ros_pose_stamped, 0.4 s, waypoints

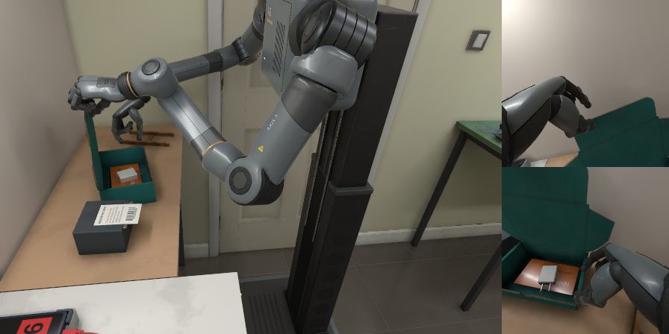R 527 -255 104, -15 48 -86, 99 7 -13, 25, tips 17 18 124, 26 75 125, 6 44 74, -13 40 66. L 588 -59 290, 53 -30 -80, -85 -19 -49, 12, tips 17 -26 124, 25 -66 125, 6 -44 75, -13 -40 66. Base. Camera 328 766 626, -18 -83 -53, -98 17 6
right_pose: {position: {x: 0.5270, y: -0.2551, z: 0.1036}, orientation: {x: -0.670, y: -0.695, z: -0.125, w: 0.228}}
right_gripper: {position: 0.0247}
right_thumb: {thumb_x: 0.0168, thumb_y: 0.0180, thumb_z: 0.1236}
right_index: {index_x: 0.0261, index_y: 0.0748, index_z: 0.1246}
right_middle: {middle_x: 0.0056, middle_y: 0.0438, middle_z: 0.0744}
right_ring: {ring_x: -0.0131, ring_y: 0.0402, ring_z: 0.0663}
left_pose: {position: {x: 0.5876, y: -0.0594, z: 0.2897}, orientation: {x: -0.706, y: 0.632, z: -0.312, w: 0.069}}
left_gripper: {position: 0.0122}
left_thumb: {thumb_x: 0.0167, thumb_y: -0.0261, thumb_z: 0.1237}
left_index: {index_x: 0.0252, index_y: -0.0660, index_z: 0.1252}
left_middle: {middle_x: 0.0056, middle_y: -0.0438, middle_z: 0.0750}
left_ring: {ring_x: -0.0131, ring_y: -0.0403, ring_z: 0.0664}
base: {forward: 0.0000, left: 0.0000, turn_left: 0.000}

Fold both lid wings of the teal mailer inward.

right_pose: {position: {x: 0.5266, y: -0.2544, z: 0.0980}, orientation: {x: -0.670, y: -0.695, z: -0.125, w: 0.229}}
right_gripper: {position: 0.0256}
right_thumb: {thumb_x: 0.0169, thumb_y: 0.0172, thumb_z: 0.1236}
right_index: {index_x: 0.0260, index_y: 0.0755, index_z: 0.1246}
right_middle: {middle_x: 0.0056, middle_y: 0.0438, middle_z: 0.0752}
right_ring: {ring_x: -0.0131, ring_y: 0.0402, ring_z: 0.0671}
left_pose: {position: {x: 0.5910, y: -0.0583, z: 0.2613}, orientation: {x: -0.700, y: 0.632, z: -0.322, w: 0.082}}
left_gripper: {position: 0.0133}
left_thumb: {thumb_x: 0.0164, thumb_y: -0.0255, thumb_z: 0.1240}
left_index: {index_x: 0.0251, index_y: -0.0671, index_z: 0.1254}
left_middle: {middle_x: 0.0056, middle_y: -0.0431, middle_z: 0.0749}
left_ring: {ring_x: -0.0130, ring_y: -0.0401, ring_z: 0.0667}
base: {forward: 0.0002, left: 0.0000, turn_left: 0.000}
